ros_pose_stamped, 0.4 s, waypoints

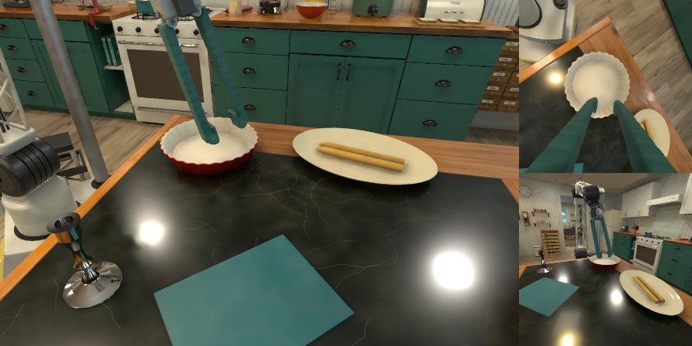R 499 477 104, 4 27 -96, -2 96 27, 54. Camera 1130 172 447, -69 44 -57, 54 84 0
pose: {position: {x: 0.4987, y: 0.4765, z: 0.1038}, orientation: {x: -0.006, y: 0.990, z: 0.136, w: 0.020}}
gripper: {position: 0.0543}

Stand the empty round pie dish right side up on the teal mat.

pose: {position: {x: 0.4101, y: 0.3403, z: 0.0997}, orientation: {x: 0.115, y: 0.976, z: 0.183, w: 0.026}}
